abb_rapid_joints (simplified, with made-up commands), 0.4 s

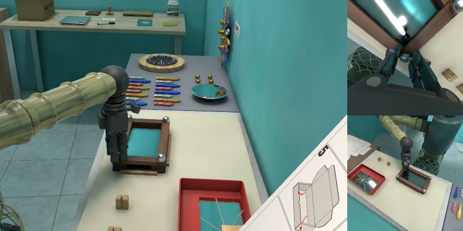R joints 116 42 75 108 -71 -87 -142, 695 -133 78, 1 0 -100, 42 -91 0, 31. Torso joints 404. Base. Camera 866 -1093 694, 0 89 -45, 100 2 3
MoveAbsJ [116.2,42.0,74.6,107.8,-71.2,-86.6,-142.2], v10, fine, tool0;
g_MoveTo 30.8;
Set_torso [404.4];
Set_base [0.0,0.0,0.0];

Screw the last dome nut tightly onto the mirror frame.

MoveAbsJ [117.8,41.5,72.4,107.8,-70.4,-85.3,-122.2], v30, fine, tool0;
g_MoveTo 12.9;
Set_torso [405.8];
